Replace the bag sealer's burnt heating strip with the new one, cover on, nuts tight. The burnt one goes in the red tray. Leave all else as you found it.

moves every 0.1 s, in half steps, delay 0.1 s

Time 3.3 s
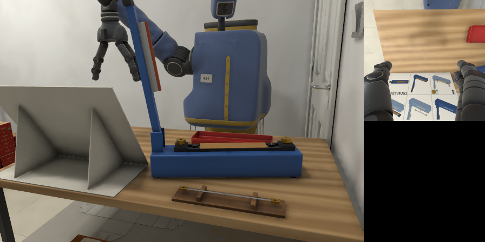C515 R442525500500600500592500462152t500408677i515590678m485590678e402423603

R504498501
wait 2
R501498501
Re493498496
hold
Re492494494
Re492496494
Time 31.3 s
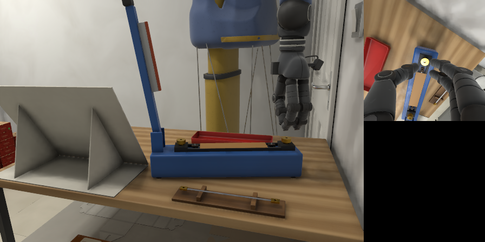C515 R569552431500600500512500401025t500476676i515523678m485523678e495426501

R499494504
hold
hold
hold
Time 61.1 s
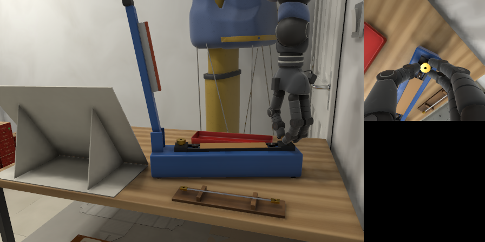C515 R569562432500600500534500406018t500479677i515519679m485520678e497428500

R497496503500504500500t500505498i500496498m500496498
R497498503500486500500t500509496i500494497m500493497
R497496503500456500500i500493497
R497496503500428500500t500509497i500493498
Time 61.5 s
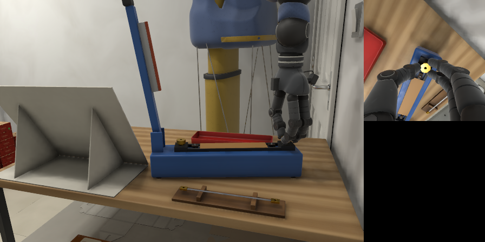C515 R569562432500600501531501405015t500480676i515517678m485518678e497428500

R499496501500414500500t500510496i500492497m500493497
R499494501499408499500t500512496i500490497m500491497
R499496501499406499500t500512495
R499496501500406500500
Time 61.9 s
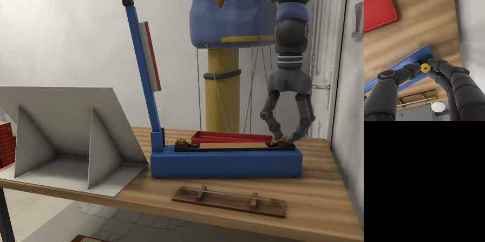C515 R568562432501600501577500437014t500481676i515517678m485518677e497428500

R499494501500406500500
R500494500499406501500
R500496500499406501500
R500494500500406500500
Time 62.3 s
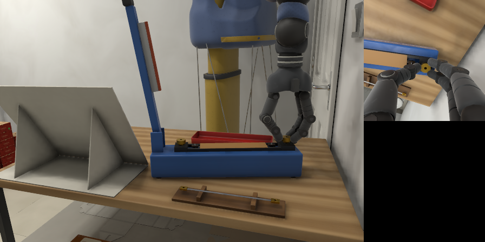C515 R568562431500600500599500511014t500481676i515517678m485518677e497428500

R501494501500406500500
R501496501500404500500
R501496501500404500500
R501494501499406499500
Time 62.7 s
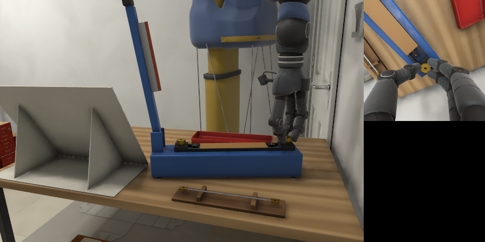C515 R568562431500600501567499574014t500481676i515517678m485518677e497429499

R503496503499406499500
R503496503500406500500
R503494503499406501500
R501496504500406500500
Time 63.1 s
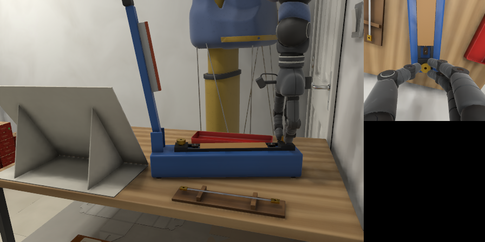C515 R569562430500600501502499600013t500481676i515517678m485518677e498429499

R501496504500406500500
R501496504499406499500
R503496506499406499500
R501496507500404500500
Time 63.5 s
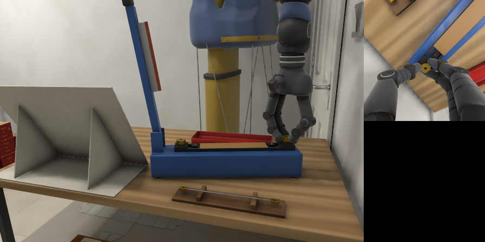C515 R569562431500600500436500577013t500481676i515517678m485518677e498429499

R500496506500404500500
R500496506500408500500
R500496506500414500500
R500496506500422500500t500509497i500493497m500494498
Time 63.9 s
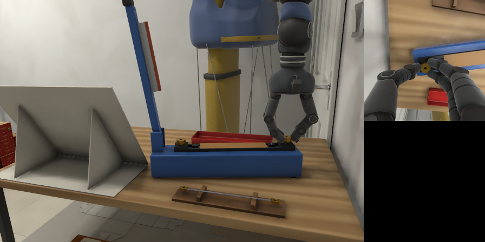C515 R570562431500600500401500517013t500481676i515517678m485517677e498429499

R499496504500448500500t500503499i500497499m500498499
R499496504500474500500t500499500i500501500m500501500
R499496504500490500500t500498500i500502500m500502500
Rt500497500i500503500m500503500
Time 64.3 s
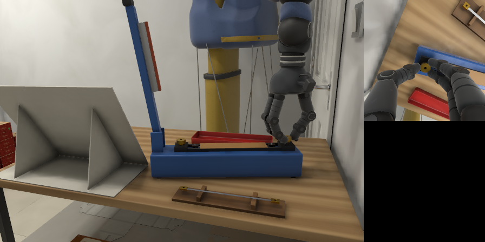C515 R570562431500600500401500484016t500479676i515518678m485518678e498429499

Rt500497500i500503500m500504500
Ri500503500
Ri500504500
hold
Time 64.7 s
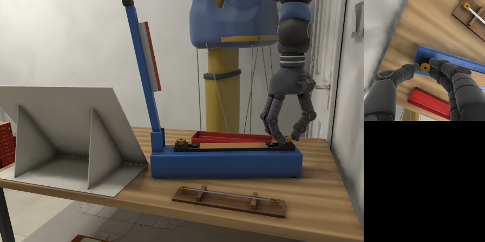C515 R569562431500600500401500483023t500476677i515521678m485522678e498429499

Rt500499500
Rm500501500
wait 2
R500496503499538499500
R500496500499578499500
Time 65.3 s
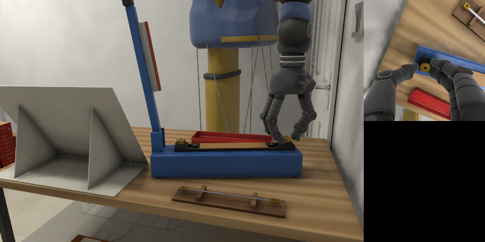C515 R569562431500600500401500487026t500475677i515524678m485523678e498429499

R500496500500592500500
R499496501500594500500
R499496501500594500500
R499496501500592500500
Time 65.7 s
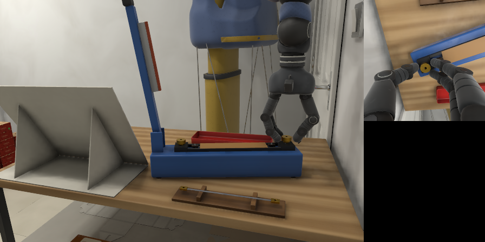C515 R569562431500600500415500553026t500475677i515524678m485523678e498429499

R497496503500592500500
R497496503500594500500
R497496503500594500500
R497496503499594501500
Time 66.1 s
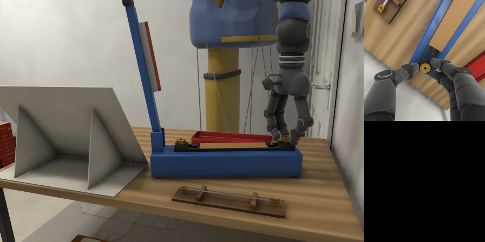C515 R569562431501600501470500596026t500475677i515524678m485523678e498429499

R497496503499594501500
R499496504500592500500
R499496504500592500500
R497496503500594500500
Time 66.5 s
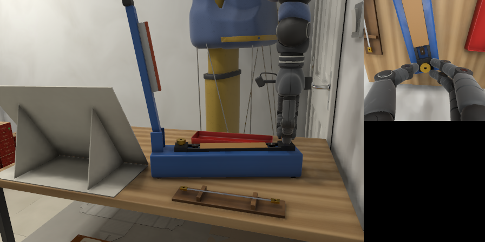C515 R569562431500600500540500592026t500475677i515524678m485523678e497429499

R499496504500594500500
R499496504500594500500
R499496504500592500500
R499496504500592500500
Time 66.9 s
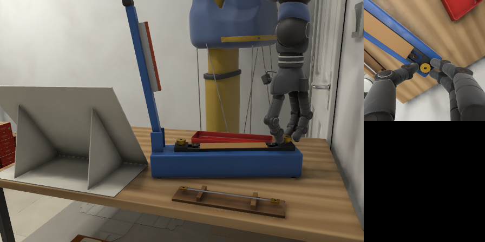C515 R568562431500600501590499544026t500475677i515524678m485523678e497429499

R500496506499594501500
R499496507499594501500
R499496507499594499500
R499496504499594499500
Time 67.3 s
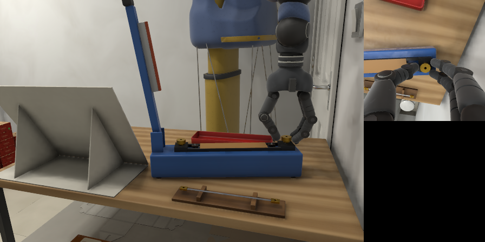C515 R568562431500600500597500475026t500475677i515524678m485523678e497429500

R501496504500592500500
R501496504500592500500t500504500i500495500m500497500
R501496504500586500500t500505500i500494500m500496500
R501496504500576500500t500505500
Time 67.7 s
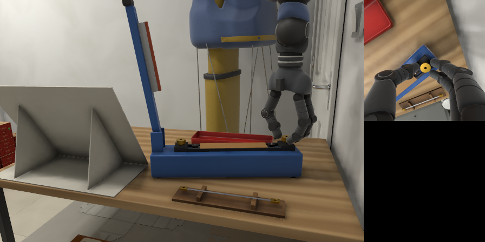C515 R568562432500600500558500418023t500477677i515522678m485522678e497428500

R501496504499552499500t500505500i500494499m500496500
R500496503499526499500t500499500i500499500m500496501
R499496501500504500500
R499496501500486500500t500506498i500496499m500498499
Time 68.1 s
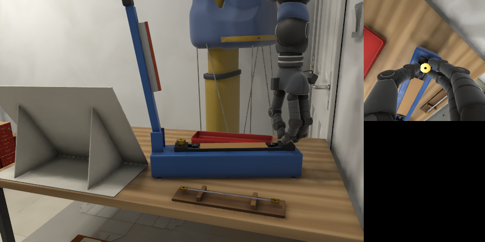C515 R569562432500600500529500404017t500479677i515519679m485519679e497428500

R499496504500456500500t500511496i500492497m500496497
R497496503500430500500t500512496
R499496501500416500500i500492497m500495498
R499494501500408500500t500511496i500491497m500494498
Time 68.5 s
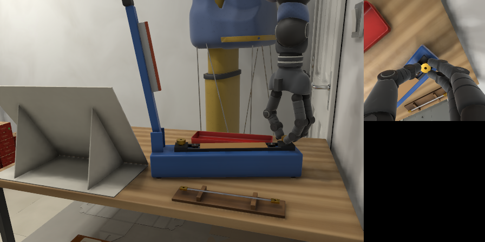C515 R568562432500600501556500417014t500481676i515517678m485518677e497428500

R499494501500406500500t500512496m500493498
R500494500500408500500
R500494500499408499500i500490496
R500496500499406499500m500493497
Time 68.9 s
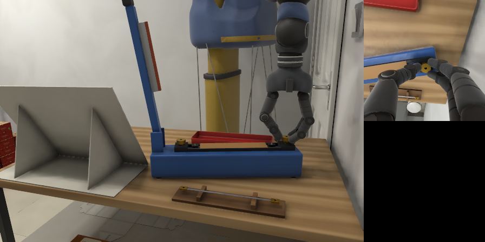C515 R568562431500600501598500480013t500482676i515517678m485517677e497428500

R501496501500406500500
R501494501500406500500
R501496501500406500500
R501496501500408500500
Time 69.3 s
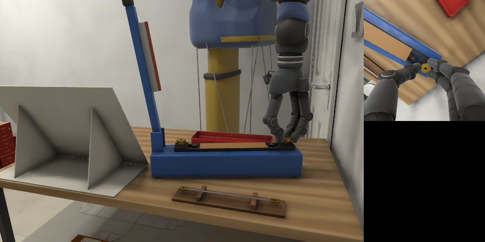C515 R568562431500600501591499541012t500482676i515516678m485517677e497429500

R503494503499408499500
R501496504499406499500
R501496504500406500500
R501496504500408500500
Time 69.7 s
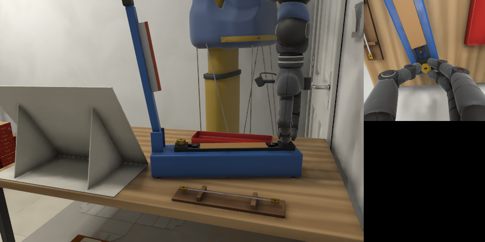C515 R569562430501600500534499594013t500482676i515516678m485517677e497429500

R501496504500408500500
R501496504500406500500
R501496504500406500500
R500496506500406500500
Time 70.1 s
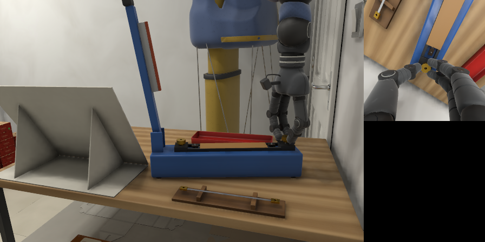C515 R569562430500600501474499596012t500482676i515516678m485517677e498430499

R500496506500408500500
R500496506500408500500
R500496506500408500500
R500496506499408499500
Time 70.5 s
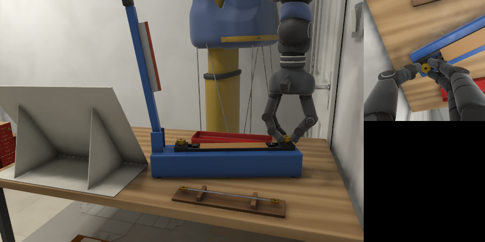C515 R569562431500600501413500549013t500482676i515516678m485517677e498430499

R499496507499414499500
R497494506500424500500
R499496504500448500500
R499496504500474500500
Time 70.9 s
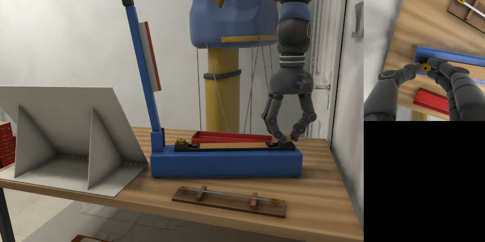C515 R570562431500600500400500490013t500482676i515516678m485517677e497429499

R497494503500490500500
R499492501
R499488501
R499488504
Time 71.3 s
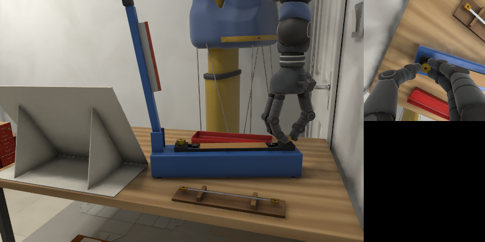C515 R570561431501600500402501482013t500482676i515516678m485517677e497429499

Rt500508497i500495498m500496499
Rt500509496i500494498m500495498
Rt500511496i500492498m500494498
Rt500512495i500491497m500492497
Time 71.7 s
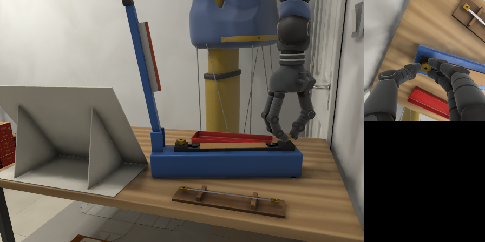C515 R570561431501600500402501483013t500482676i515517678m485518677e497428500

hold
hold
R499484501
R499474504500504500500
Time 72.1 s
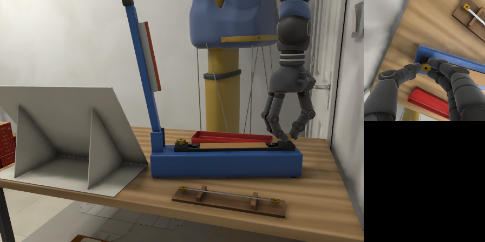C515 R570560431501600500401501483012t500482676i515517678m485518677e497428500

R503474511500516500500
R508480523500530500500t500507497i500493497m500495498
R515486535500548500500t500508497
R524494547500562500500t500509497i500492497m500494498
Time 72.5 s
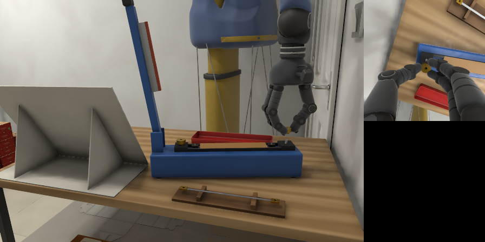C515 R571556434501600500400501500013t500482676i515517678m485518677e496425500

R538504561500562500500t500511496i500491497m500492498
R550514568500554500500
R555538558500542500500m500492497
R549562544501530499500i500490497
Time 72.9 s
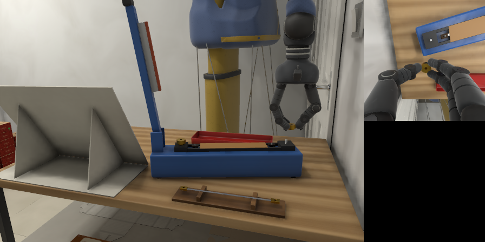C515 R580559447500600500409500542013t500482676i515517678m485518678e496425500

R537578529501520499500
R521582516500514500500t500509496i500492497m500494497
R508568509t500508497i500493497m500495498
R501546507t500509497i500492497m500493498
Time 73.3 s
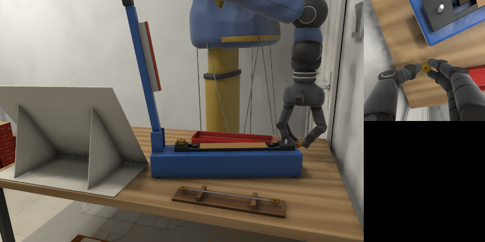C515 R586576452500600501416500554013t500482676i515517678m485518677e501440499

R499528504t500510496i500491497
R499518504t500508497i500493497m500494498
R500508503t500503499i500498499m500498499
R500500503500502500500t500499500i500501500m500501500
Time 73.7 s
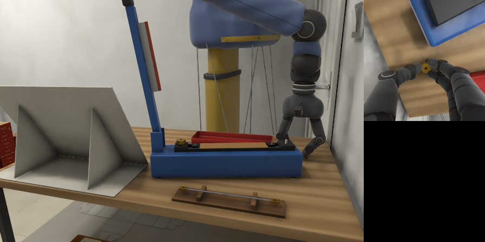C515 R586583452500600501416500554013t500482676i515517678m485518677e502446499

Rt500498500i500502500m500502500
Rt500497500i500503500m500503500
Rt500496500i500504500m500504500
Rt500494500i500507500m500507500
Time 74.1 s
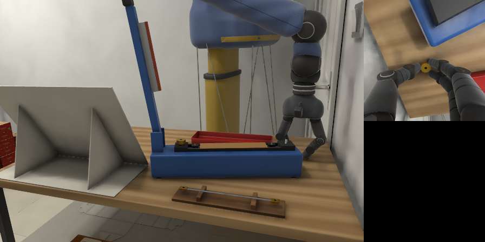C515 R587583452500600501416500555018t500479676i515520678m485521678e502446499

Ri500505500m500504500
Rt500496500
hold
hold
hold
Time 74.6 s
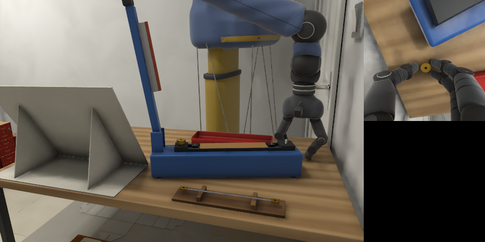C515 R587583452500600501416500555030t500473677i515525678m485525678e502446499

R500488503
R500478503t500502500i500498500m500498500
R500466503t500503499i500497499
R496456504500504500500t500502500i500498500
R477438508500516500500t500504499i500497499m500498500
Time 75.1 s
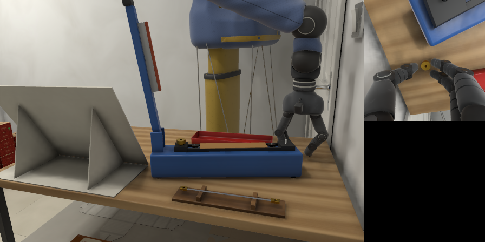C515 R587579452500600501416500555027t500474676i515524678m485524678e501444499

R457424511500534500500t500499500i500501500m500501500
R438424511501556499500t500500501i500501500m500500501
R425432509503576497500t500499501i500501501
R424446505501584496500
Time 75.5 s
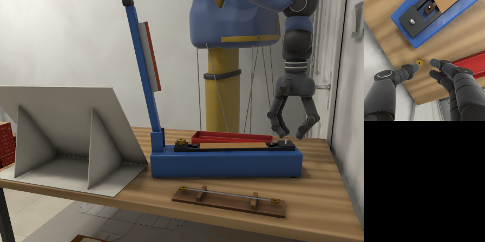C515 R580567453501600500428500569025t500476676i515523677m485524678e496425500

R429458502501586496500
R435468497501588496500
R441474494501588496500e481454521
R441480494500586497500e483466520
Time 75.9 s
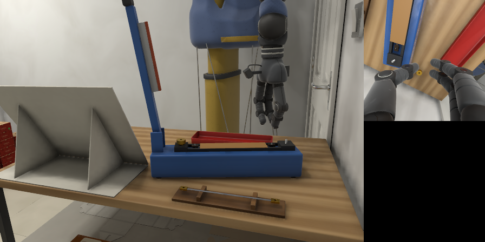C515 R563557453503600500491500600026t500475677i515524678m485524679e492402505

R442484493500584497500
R446484491499584499500
R449486491499586499500
R451488490499586499500
